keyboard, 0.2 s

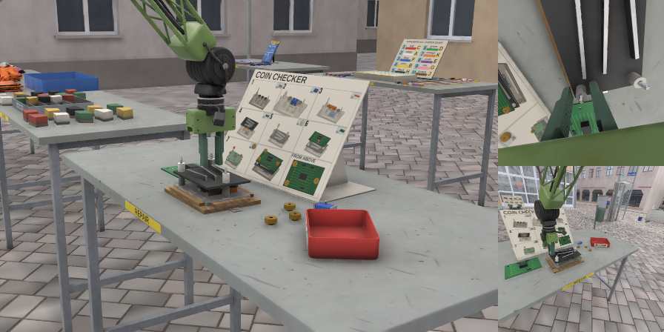R -90 340 1380, 0 100 0, -85 0 -53, 29. Base. Camera 1245, 0 24 97, 100 0 0

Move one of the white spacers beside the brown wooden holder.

> x21
